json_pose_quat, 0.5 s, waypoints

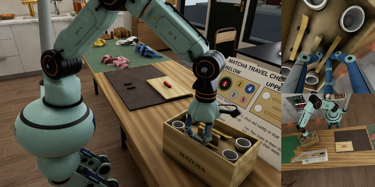R 326 -456 123, -1 -4 -100, -96 -29 3, 11, tips 0 -16 146, 9 8 144, -9 8 144. Base. Camera -55 -878 583, 34 82 -47, 92 -39 -2
{"arm": {"position": [0.326, -0.456, 0.123], "rotation": [0.020, 0.805, -0.593, 0.006], "gripper": 0.011, "thumb": [0.000, -0.016, 0.146], "index": [0.009, 0.008, 0.144], "middle": [-0.009, 0.008, 0.144]}, "base": [0.000, 0.000, 0.000]}

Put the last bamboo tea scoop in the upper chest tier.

{"arm": {"position": [0.326, -0.456, 0.121], "gripper": 0.013, "thumb": [0.000, -0.018, 0.146], "index": [0.011, 0.009, 0.144], "middle": [-0.011, 0.009, 0.144]}}
